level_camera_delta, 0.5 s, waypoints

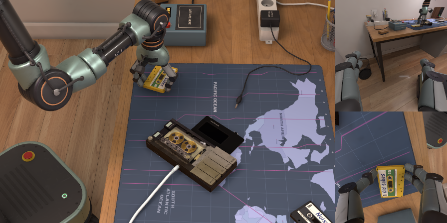R -80 1102 1089, -2 100 1, -92 -2 39, 59, tips 0 -39 145, 12 37 147, -12 37 147. L -472 1059 1667, 84 28 -46, -49 4 -87, 126, tips 0 75 145, 12 -74 147, -12 -74 147. Camera 1137, -3 75 67, 100 4 0

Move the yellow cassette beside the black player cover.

R518484487500534500485t500512498i500491499m500490499 L500500500500500500500
